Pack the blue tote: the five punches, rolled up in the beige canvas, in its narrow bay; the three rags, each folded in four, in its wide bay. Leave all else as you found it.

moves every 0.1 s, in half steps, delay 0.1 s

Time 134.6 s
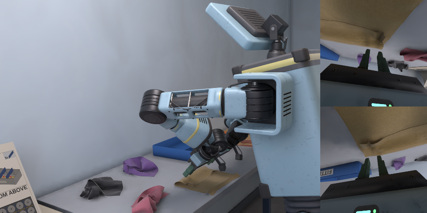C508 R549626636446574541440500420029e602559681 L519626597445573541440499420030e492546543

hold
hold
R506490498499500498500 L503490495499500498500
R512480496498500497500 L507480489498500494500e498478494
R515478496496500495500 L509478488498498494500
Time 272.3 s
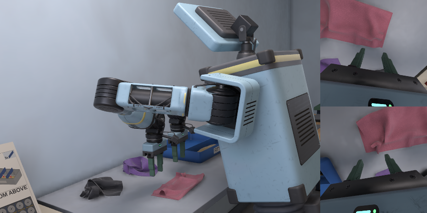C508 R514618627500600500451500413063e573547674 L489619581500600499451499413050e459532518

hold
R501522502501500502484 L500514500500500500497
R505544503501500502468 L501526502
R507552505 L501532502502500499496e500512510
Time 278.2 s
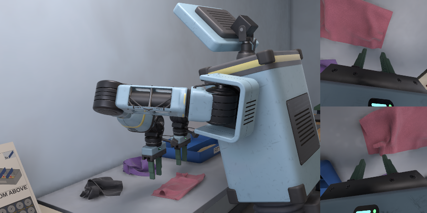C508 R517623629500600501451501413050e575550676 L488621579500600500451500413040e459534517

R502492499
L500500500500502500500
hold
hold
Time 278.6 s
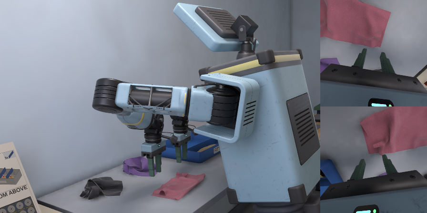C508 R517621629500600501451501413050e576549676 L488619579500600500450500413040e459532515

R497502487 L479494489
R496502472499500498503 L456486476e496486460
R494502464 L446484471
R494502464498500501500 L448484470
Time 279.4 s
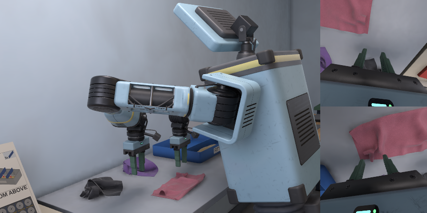C508 R516622617500600500451500413053e569551672 L470613569500600500449500414040e458530501

R497512457 L448484472
R497512457500502500500 L449484471e506490465
R495514455 L449482471
R495516455 L449482471501502502500
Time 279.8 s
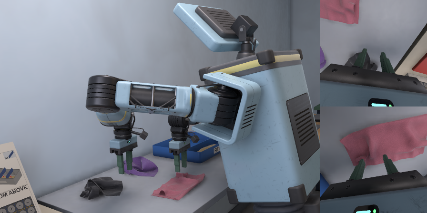C508 R515624608500600500450500413053e563553667 L459609563500600500449500414040e459529492

R496518452 L448484470
R497516454 L451484473
R498510471 L470490485
R500504490
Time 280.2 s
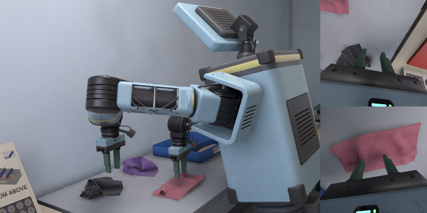C508 R514628598500600500450500413053e557557660 L449606557500600501449501414040e460528485

L500500500498500501500
hold
R500502500 L500500500
R500512500
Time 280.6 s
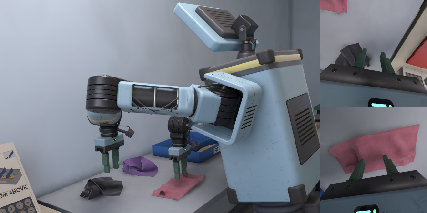C508 R514628598500600500450500413053e556557659 L449606557500600500448500414040e460528485

R500522503500502500500
R500528503
R500528500
R502528499
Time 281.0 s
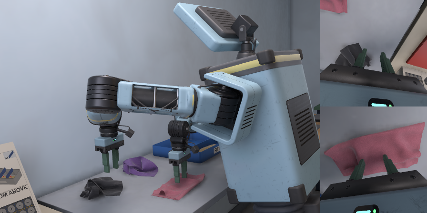C508 R514633598500600500449500414053e557559659 L449606557500600500449500414040e460528485

R500524500
R500514500
hold
R500500500500500500497
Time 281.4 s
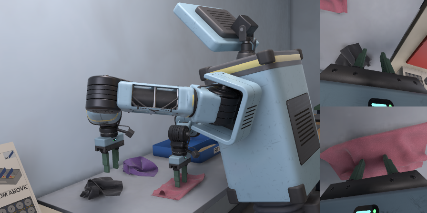C508 R514637598500600500449500414053e557562658 L449606557500600500448500414040e460528485

R500500500500500500496
R500500500500500500509
hold
hold
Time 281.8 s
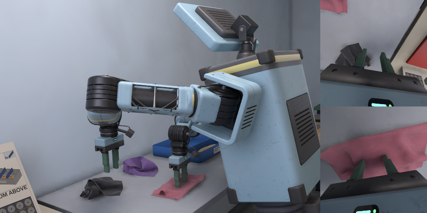C508 R514637598500600500449500414052e557562658 L449606557500600500448500414040e460528485

hold
R500504500
R500506500
R500506500
R500506500
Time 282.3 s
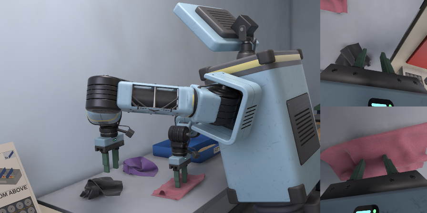C508 R514638598500600500449500414052e557562658 L449606557499600500448500414040e460528485

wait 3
R500504500500500500490
R500504500500500500490
R500506500500500500490
hold
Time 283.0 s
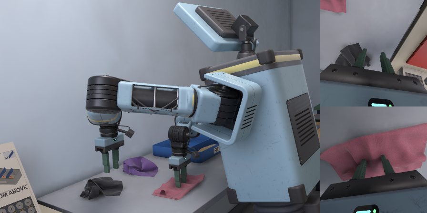C508 R514638598500600500449500414042e557562658 L449606557500600500448500414040e460528485

R500504500
hold
R500504500500500500490
R500506500500500500490
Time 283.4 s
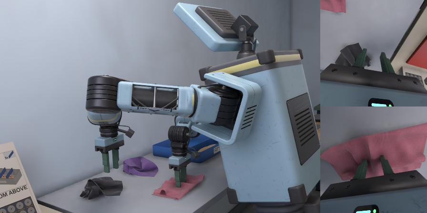C508 R514638598500600500449500414032e557562658 L449606557500600500448500414040e460528485

R500506500500500500497
hold
R501504502
hold
R500506500500500500490
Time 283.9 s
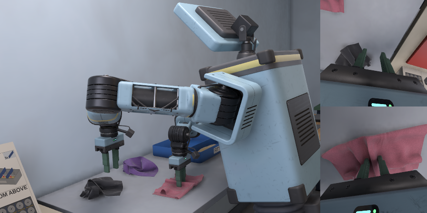C508 R514638598500600500449500414026e557562658 L449606557500600500449500414040e460528485

R500506500500500500490
R501504502500500500497
hold
R500506500
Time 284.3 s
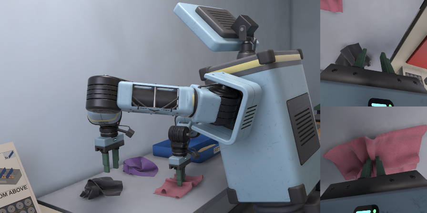C508 R514638598500600500449500414013e557562658 L449606557499600500448500414040e460528485

hold
R500506500500500500493
R500506500500500500493
R500504500500500500495
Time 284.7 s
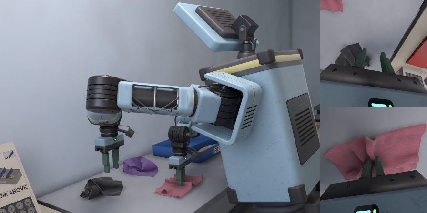C508 R514638598500600500449500414010e557562658 L449606557499600500448500414040e460528485

R501506502500500500495
R501506502500500500495
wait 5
R500486500
R500470500
R501460502
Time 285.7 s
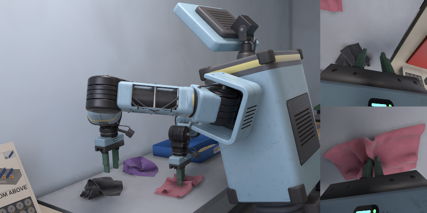C508 R514637598500600500449500414003e557562658 L449606557500600500448500414040e460528485

R501456502
R500454500499500498500
R500452500
R500448503
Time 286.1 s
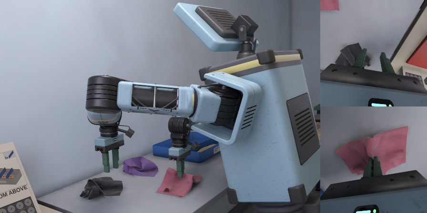C508 R514627598500600500449500414003e557557660 L449606557499600500448500414040e460528485

R500444503
R501442504
R504440505
R502444506
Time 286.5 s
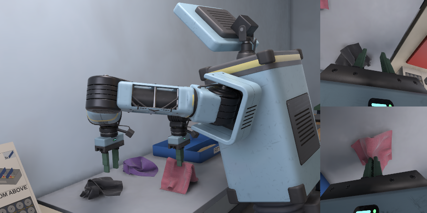C508 R514615599500600499449499414003e557550662 L449606557500600500449500414040e460528485

R502448509502502499500
R504456515502510499500
R509462521500518500500
R513466533500522500500
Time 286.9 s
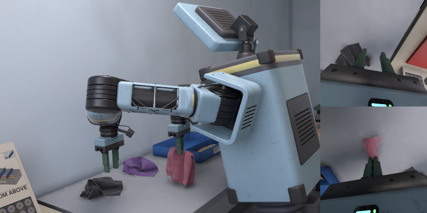C508 R515604600500600500447500416003e558544663 L449606557500600500449500414040e460528485

R515468542500524500500
R516474549500524500500
R517478550500522500500
R512488534500514500500
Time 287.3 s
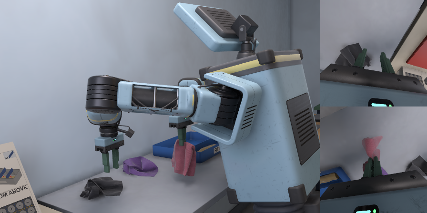C508 R518597609500600500433500426003e566540670 L449606557500600500448500414040e460528485

hold
hold
hold
hold
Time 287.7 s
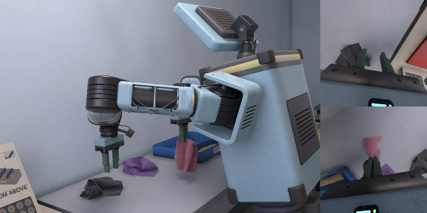C508 R520595613500600500428500430003e569539672 L449606557500600500449500414040e460528485

hold
hold
hold
hold
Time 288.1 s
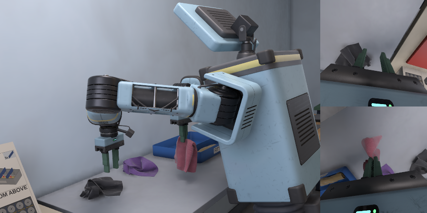C508 R520595613500600500428500430003e569539672 L449606557499600500448500414040e460528485

hold
hold
hold
hold
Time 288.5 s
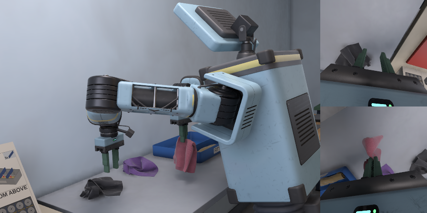C508 R519595613500600500428500430003e569539672 L449606557500600500448500414040e460528485

hold
hold
hold
hold
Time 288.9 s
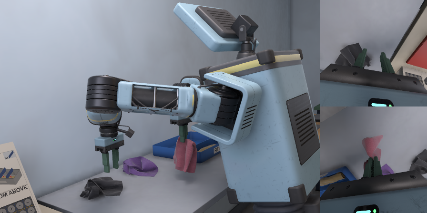C508 R519595613500600500428500430003e569539672 L449606557500600500448500414040e460528485

hold
hold
hold
hold
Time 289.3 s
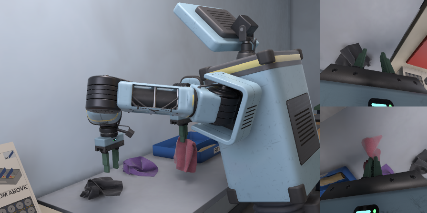C508 R519595613500600500428500430003e569539672 L449606557500600500448500414040e460528485

hold
hold
hold
hold
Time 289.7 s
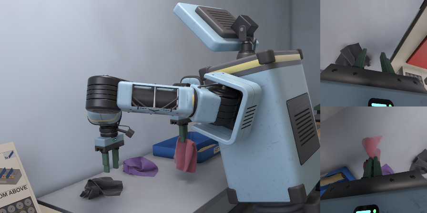C508 R519595613500600500428500430003e569539672 L449606557500600500448500414040e460528485

hold
hold
hold
hold
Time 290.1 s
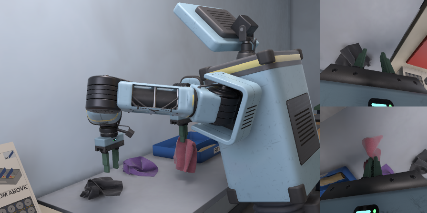C508 R519595613500600500428500430003e569539672 L449606557500600500448500414040e460528485

hold
hold
hold
hold
